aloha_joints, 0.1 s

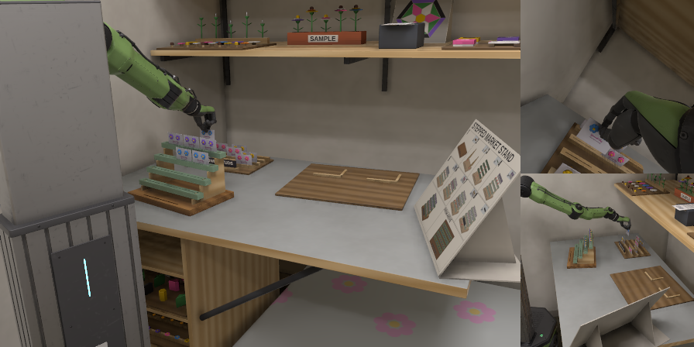R joints 25 52 38 -38 59, 452 -775 129, 10 -31 -94, 31 -89 33, 0, tips 22 48 120, 22 59 126, 6 34 78, -10 33 67. Torso joints 766. Base. Camera -1160 354 559, 72 -62 -30, -66 -75 -3
[0.432, 0.905, 0.670, -0.660, 1.033, 0.00, 0.022, 0.048, 0.120, 0.022, 0.059, 0.126, 0.006, 0.034, 0.078, -0.010, 0.033, 0.067, 0.766, 0.000, 0.000, 0.000]

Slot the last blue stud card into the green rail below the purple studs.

[0.334, 0.907, 0.888, -0.849, 1.129, 0.00, 0.020, 0.049, 0.123, 0.021, 0.054, 0.124, 0.006, 0.034, 0.078, -0.010, 0.033, 0.067, 0.766, 0.000, 0.000, -0.001]
